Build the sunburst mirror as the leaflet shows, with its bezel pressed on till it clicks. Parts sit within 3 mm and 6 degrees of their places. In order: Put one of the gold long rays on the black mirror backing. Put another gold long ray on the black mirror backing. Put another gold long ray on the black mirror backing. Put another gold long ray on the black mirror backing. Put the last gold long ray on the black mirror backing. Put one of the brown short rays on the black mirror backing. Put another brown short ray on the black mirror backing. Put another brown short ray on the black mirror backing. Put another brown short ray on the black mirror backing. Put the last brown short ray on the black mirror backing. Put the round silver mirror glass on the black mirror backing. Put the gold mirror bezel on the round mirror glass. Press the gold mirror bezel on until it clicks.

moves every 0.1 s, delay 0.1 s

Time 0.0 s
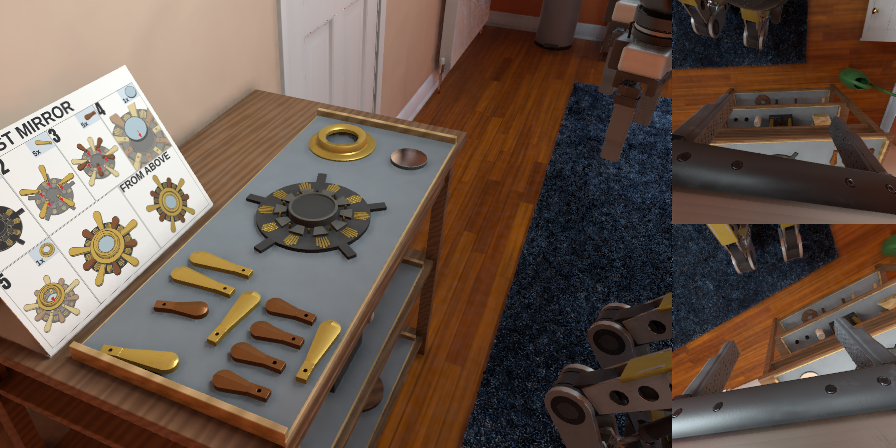C537 R614596473500600500437500422110e652557533 L594592416500600500437500423110e613551348

hold
B502500504
B508500515
B517500529
B525501543
L499500500 B532502554
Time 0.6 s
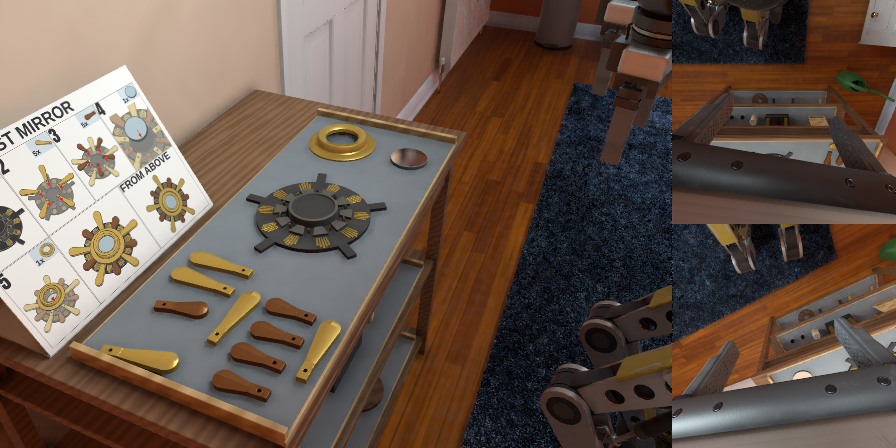C537 R609596472500600500442500419110e646557534 L592592415500600500441500419110e614551348

R499500499 B537502564
B540502570
B542503573
B542503573
L500501499 B540503571
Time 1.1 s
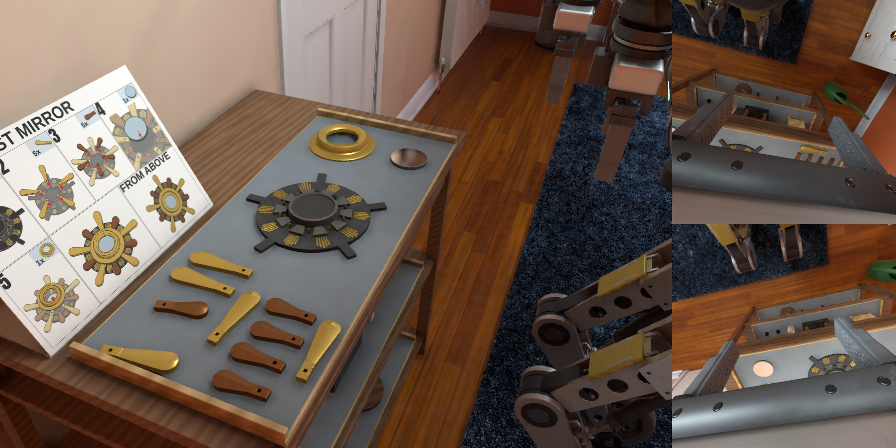C537 R585596466500600500464500407110e608557534 L584591405500600500463500407110e621552346

B537502565
B532502555
B525501544
B518501531
B509500517
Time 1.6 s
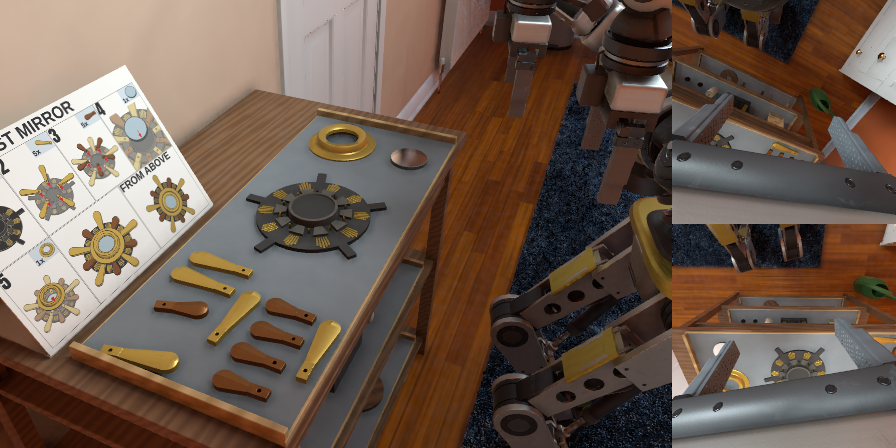C537 R567596455500600500484500401110e572557526 L578592396500600500484500401110e628552346

R501500501 L500499501 B505500500
B511500481
L499500501 B522499463
B533498449
R498501502 B538498440
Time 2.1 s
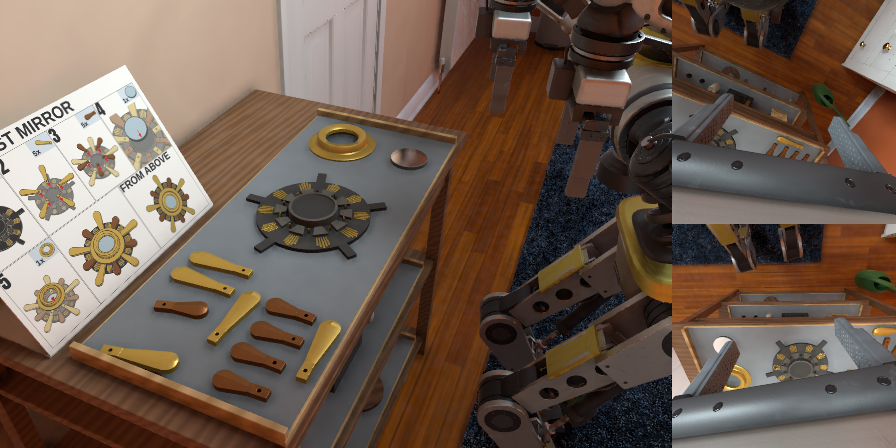C537 R560596461500600500479500402110e567557529 L568592401500600500478500402110e619552348

L499500501 B538498439
B534499447
B525499461
B513499479
hold
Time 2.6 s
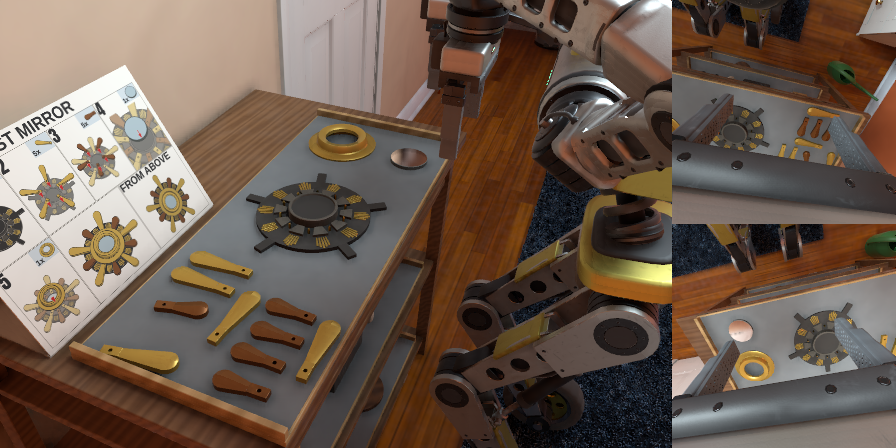C537 R544596480500600500461500408110e565558546 L540592419500600500460500408110e579551358

R502499498 L503499498
hold
R499500500
hold
hold
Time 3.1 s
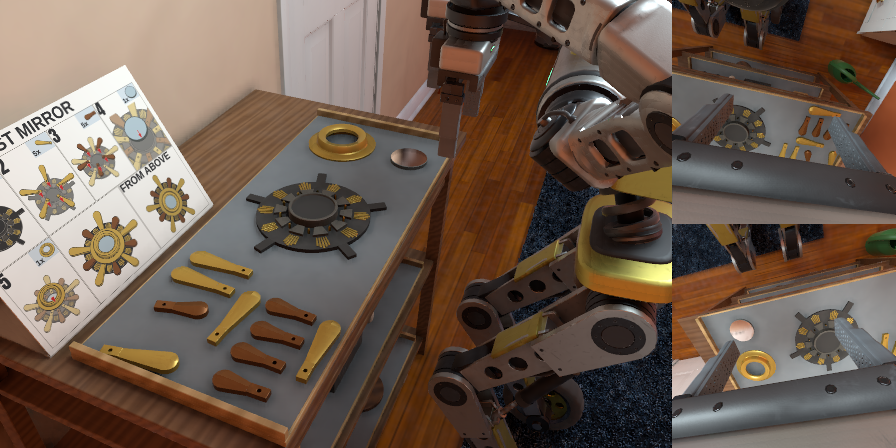C537 R545596479500600500460500408110e565557547 L541592419500600500460500408110e577552359

R500501501500501500480 L500501498500499500460
R502506507500505500500 L500509490500496500460
R504513514500511500500 L500518480500491500460
R505520520500517500500 L500527470500486500460e512533480
R506524525500521500500 L499533463500483500460e523537481
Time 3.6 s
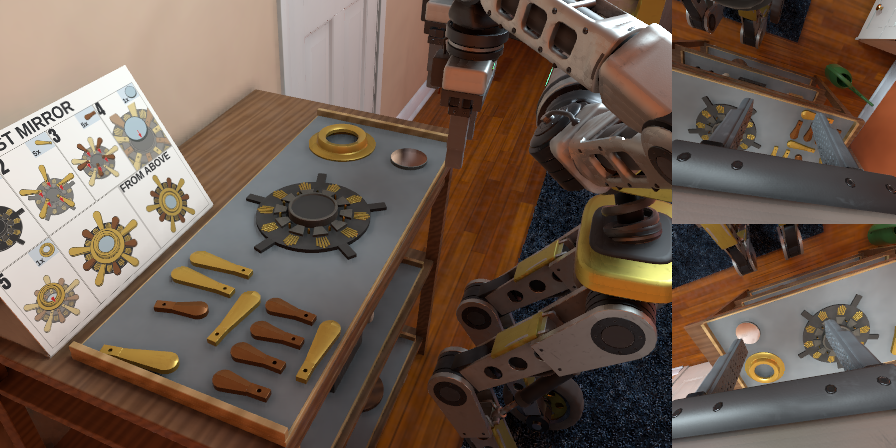C537 R546600483500600500450500413090e566558550 L541597413500600500469500405054e578557355

R507526528500523500500 L499536460499482500500e537530488
R507526529500524500500 L500537458499481500500e548519498
R508527530500525500500 L500538456499480500500e550513504
R508529531500525500500 L499540454499479500500e541519503
R508530532500526500500 L498541453499479500500e531528500
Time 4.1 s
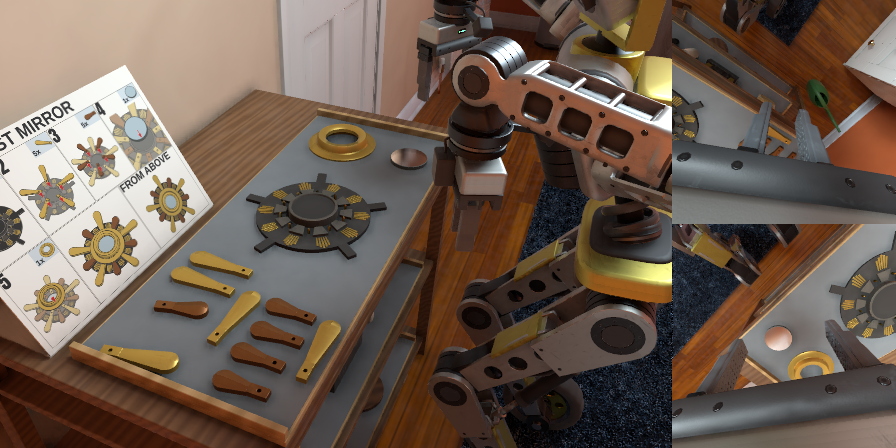C537 R550614499500600500418499443090e574563565 L541617391501600501504501400028e598571351

R508529532500526500500 L497542453499479501500e525522503
R508529532500526499500 L496542453499478501500e520512505
R508530532500526499500 L495543454499478500500
R508530532500526500500 L488543458499478500500
R508529532501526500500 L478543466499478500500
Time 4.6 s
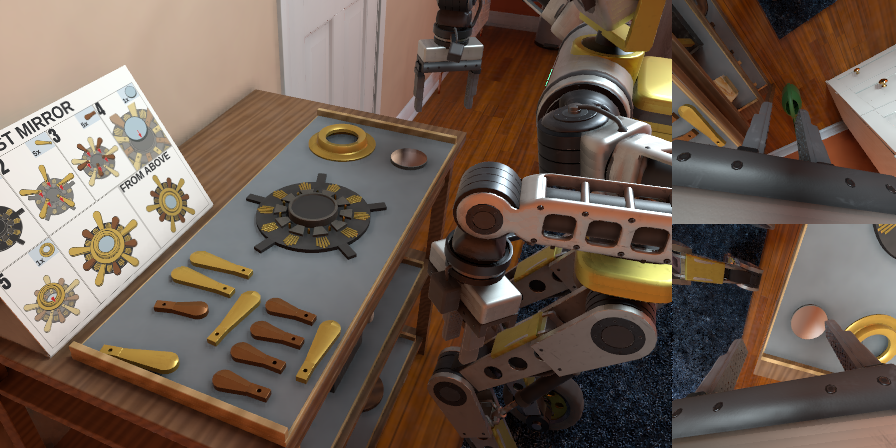C537 R554631516500600499401500489090e585571580 L539640367500600501542501409028e609581352

R507529532501526500500 L466536483498478500500
R507530532500526500500 L454524505498479500500
R507527529500523500500e526513513 L448513523499479501500
R506520522500518500500 L447506533499478501500
R504512513501511500500 L449503535500478500500
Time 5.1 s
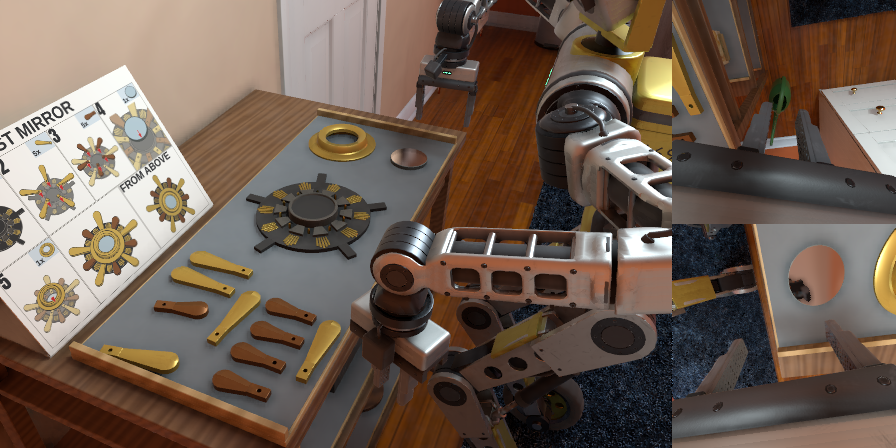C537 R557646533500600500406500534090e599580589 L517654367500600500574500432028e588583346

R502505506501505500500 L449501537500479501500
L455504534500481501500
L466510527500485501500
L479511516500490500500
R500500500 L491506507
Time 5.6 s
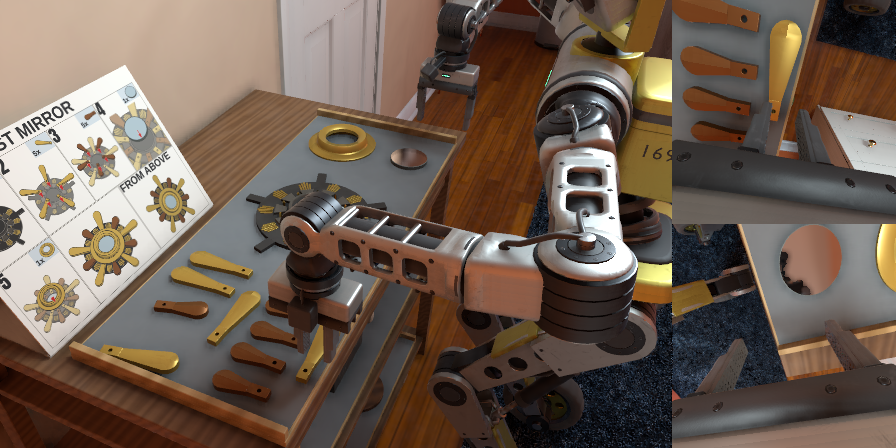C537 R558648535500600500409500541090e603582591 L494657384500600500592500460028e558591348

hold
hold
L500500499
L500504499
L500510499
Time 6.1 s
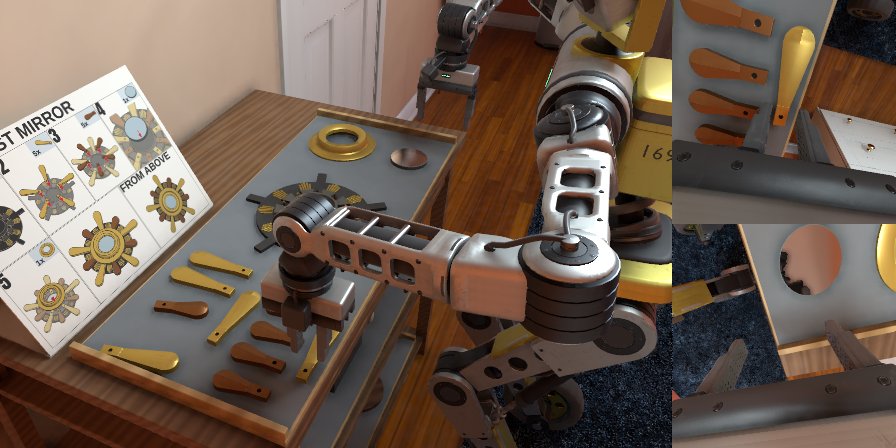C537 R558648535500600500409500541090e603582591 L493658385500600500593500462028e555593349

L500513500
L500513500
L500509502
L502506505
L503503507
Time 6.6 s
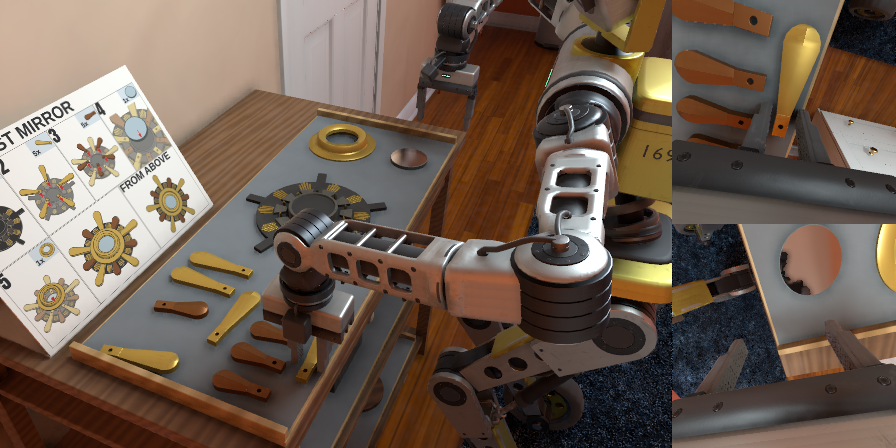C537 R558648535500600500409500541090e603582591 L493664385500600500593500462028e554593349

L503501506
L501500504500499500472
hold
L500500501500500500500
hold
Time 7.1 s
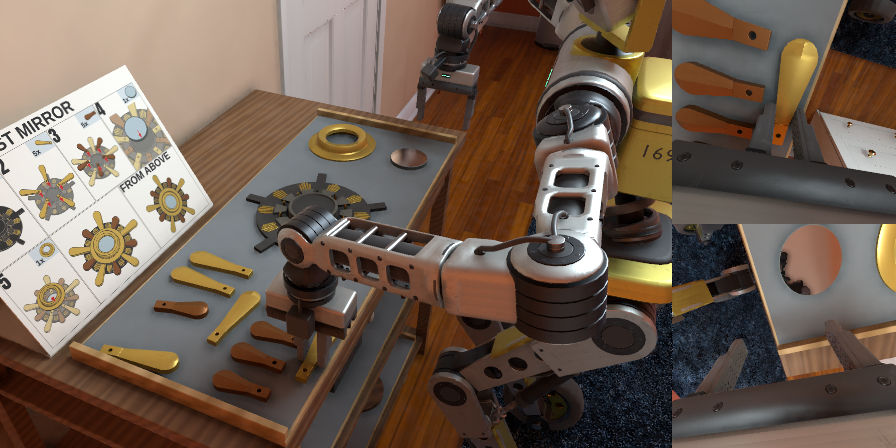C537 R558648535500600500409500541090e603582591 L494665387500600500593500463020e553593349

L501494500
L501484499
L500478507
L499477520500499500500
L499483536500497500500
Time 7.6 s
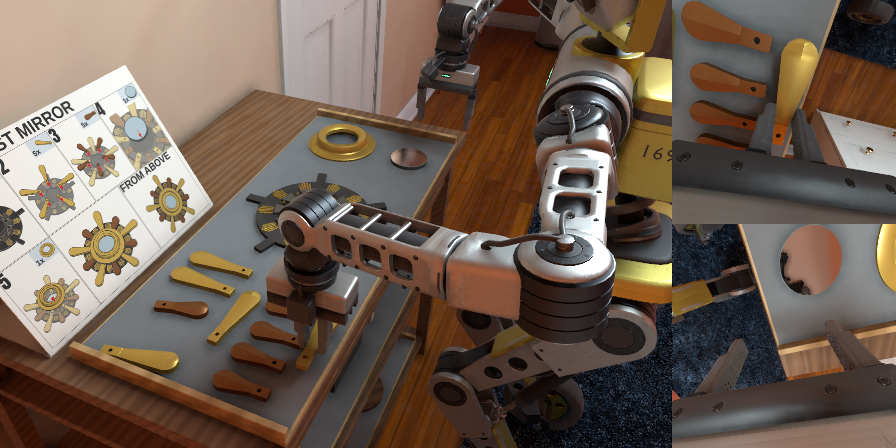C537 R558648535500600500409500541090e603582591 L494658389500600500593500463020e554593349

L500492551500496500500
L501498561500495500500
L500500564500495500500e458514526
L500500563500495500500
L500500563500495500500
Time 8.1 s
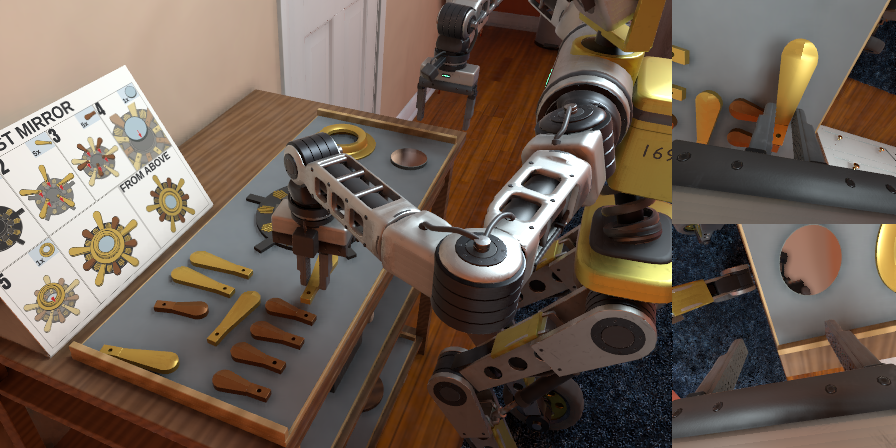C537 R558648535500600500409500541090e603582591 L494654419500600500596500470020e537599358

L501501563501495500500
L500500563501495500500
L500500563500495500500
L500500563500495500500
L501500563500496501500
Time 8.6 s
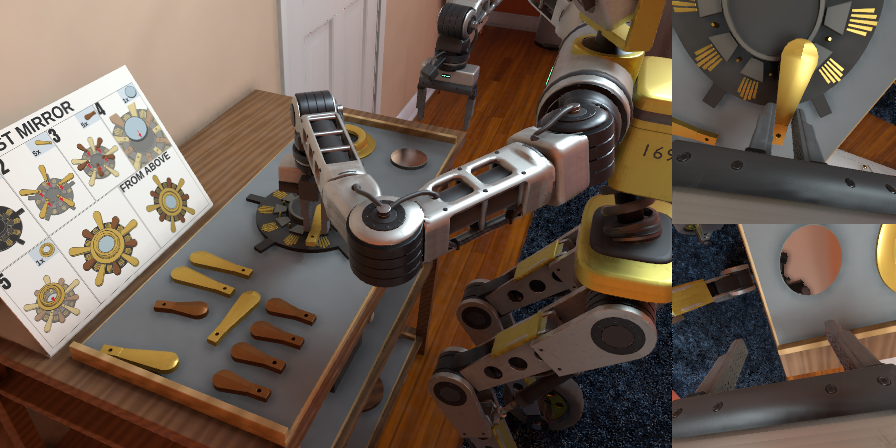C537 R558648535500600500409500541090e602582591 L493655453501600499598499480020e516606382

L501500563501496501500
L500500563501495500500e487500557
L500500563501495500500
L500502556500496501500
L500508543500497501500
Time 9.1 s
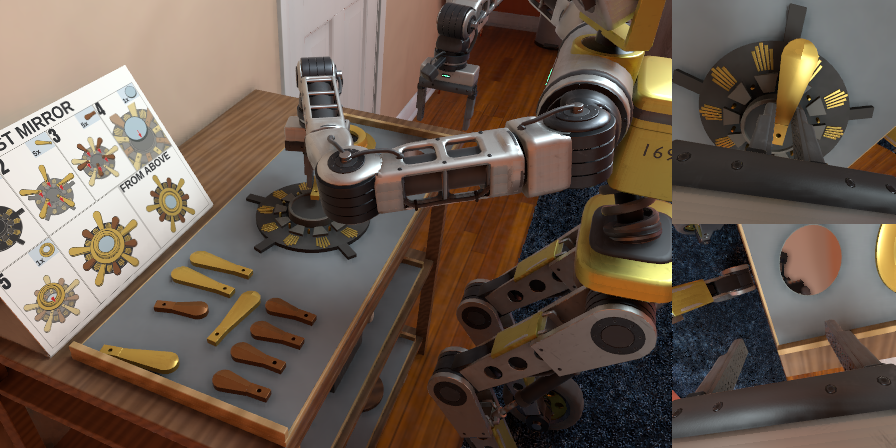C537 R558648535500600500409500541090e602581591 L493655487501600499599499488020e506608413

L499509527501498500500
L499505511
hold
hold
L500500500
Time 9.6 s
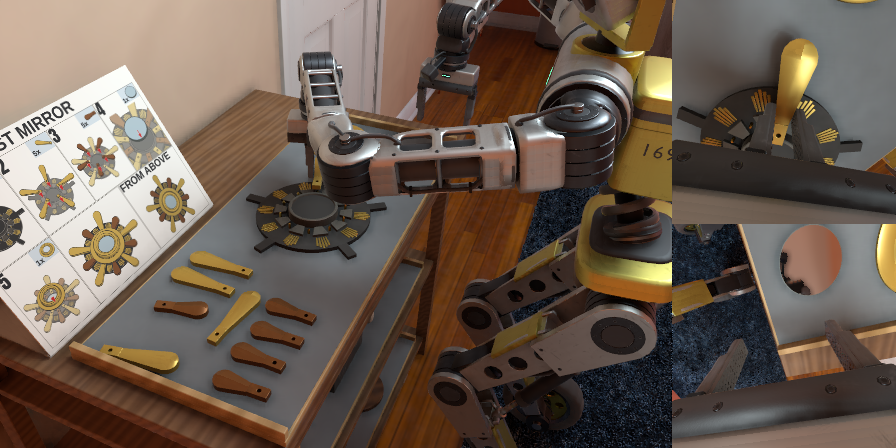C537 R558648535500600500409500541090e602582591 L493657496500600500600500491020e507609426

L500502500
L500507499500499500500
L500510499
L500509499
L500508500
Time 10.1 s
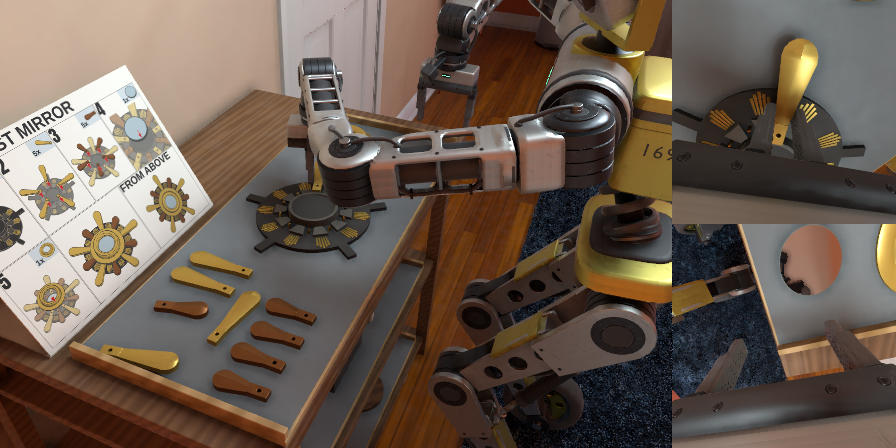C537 R558648535500600500409500541090e602582591 L493660496500600500600500492020e507610426

L500507500
L500505500500500500511
hold
hold
hold
L500494500
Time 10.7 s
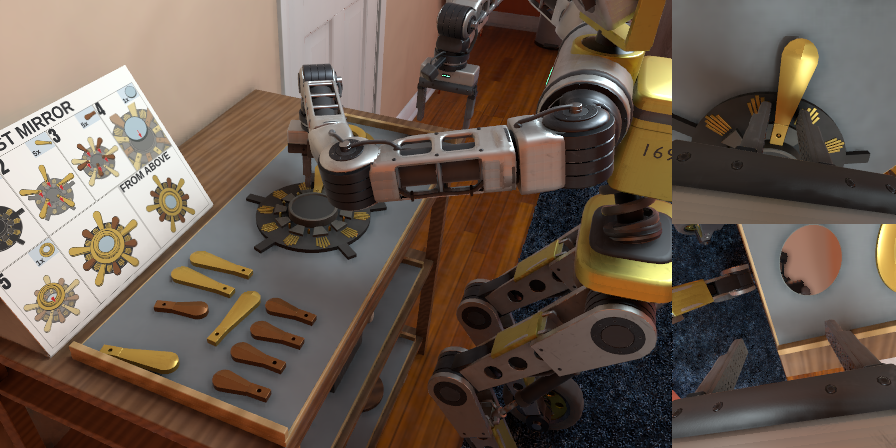C537 R558648535500600500409500541090e602582591 L493663496500600500600500492031e507611426

L500485500
L496480494500496500500
L490483482500489500500
L480489468500481500500
L472495455500473500500
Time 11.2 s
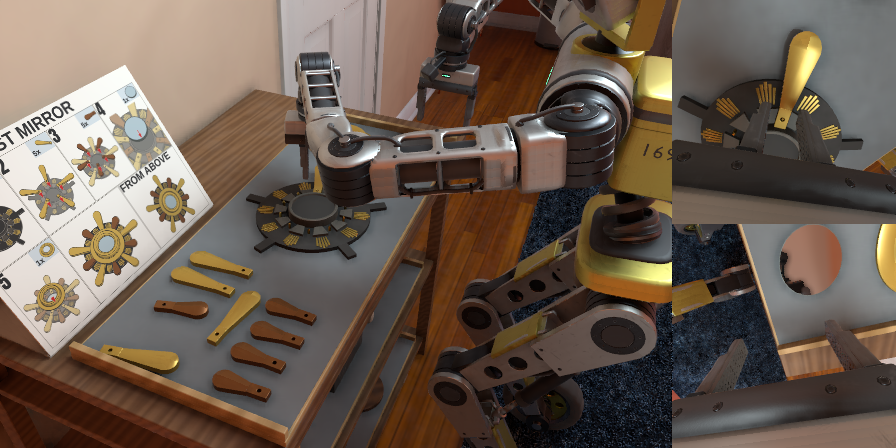C537 R558648535500600500409500541090e603582591 L491656493500600500600500499031e506608423

L467499446500468500500
L466500444500466500500
L466500444500466500500
L466500444500467500500
L466501444499467500500
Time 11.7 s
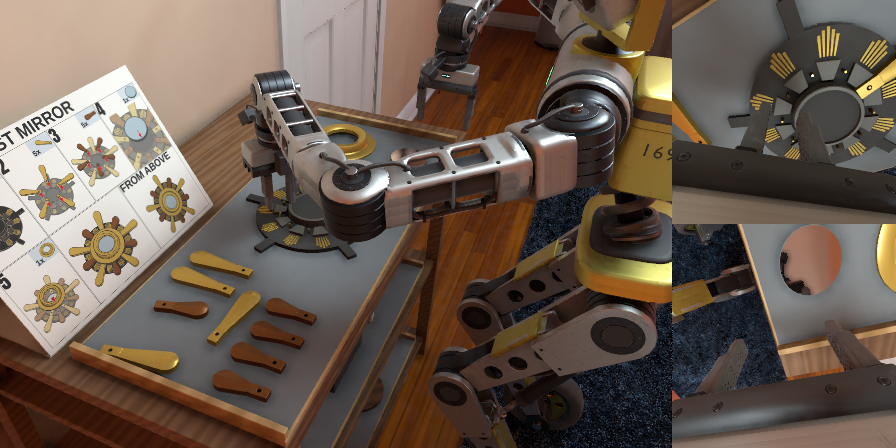C537 R558648535500600500409500541090e603582591 L474654465500600501584500554031e508607401

L465500445499466500500
L469504451500470500500
L476510461500477500500
L486511476499486500500
L494506490499494501500
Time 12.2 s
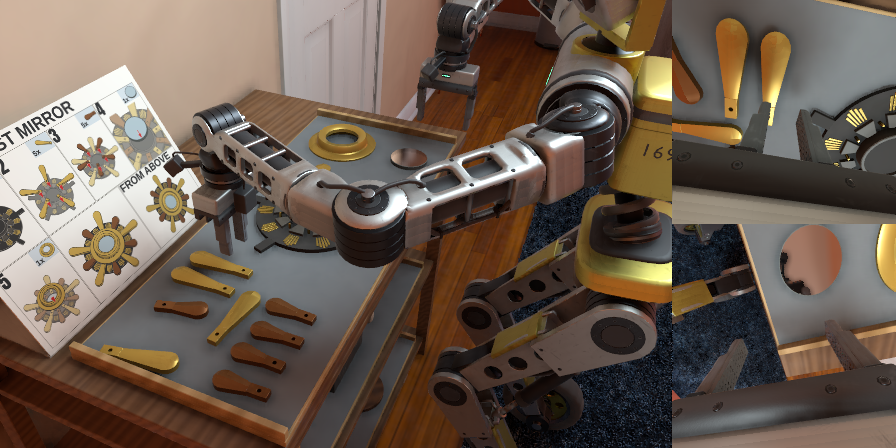C537 R558648535500600500409500541090e603582591 L458657437501600501543499590031e512607390

hold
hold
hold
L500507501500501500500
L500513501500502500500
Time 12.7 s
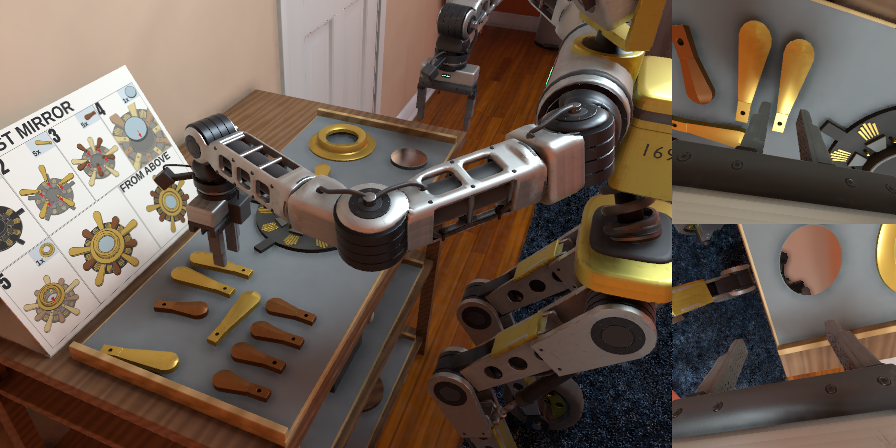C537 R558648535500600500409500541090e602582591 L457658435500600500538500593031e512607389

L500515500
L500512500
L500508500
L500504500500500500469
hold
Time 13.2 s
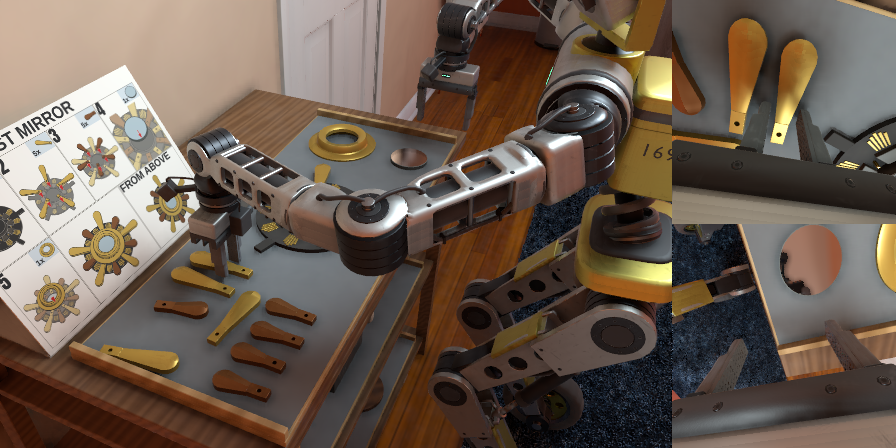C537 R558648535500600500409500541090e602582591 L457664435500600500539500592031e512609390

hold
hold
L500499500
L500490500
L500480502
L503476512
